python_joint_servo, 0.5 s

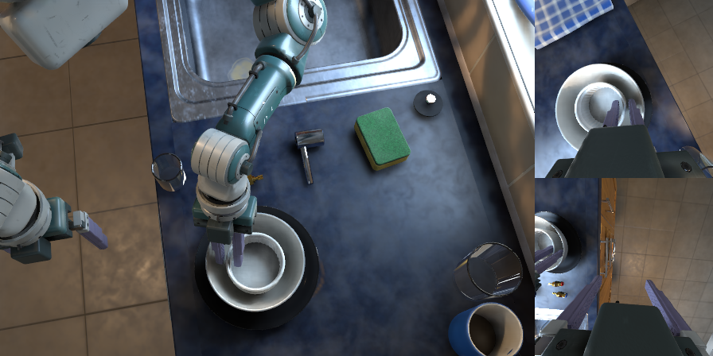R joints 81 9 -80 69 -102 95 -121, 394 -34 184, 0 0 -100, 0 -100 0, 80. L joints 34 31 -45 91 36 -79 18, 418 170 61, 33 -7 -94, -34 -94 -5, 17. Torso joints 713. Camera 602 200 903, -34 6 -94, 18 98 0
right.servo_j([1.406, 0.152, -1.391, 1.203, -1.779, 1.655, -2.114])
right.gripper.move(0.080)
left.servo_j([0.601, 0.547, -0.777, 1.595, 0.633, -1.381, 0.312])
left.gripper.move(0.017)
torso.move(0.713)

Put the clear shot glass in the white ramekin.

right.servo_j([1.406, 0.153, -1.391, 1.205, -1.779, 1.655, -2.113])
left.servo_j([0.596, 0.614, -0.749, 1.985, 0.724, -1.693, 0.459])
left.gripper.move(0.057)
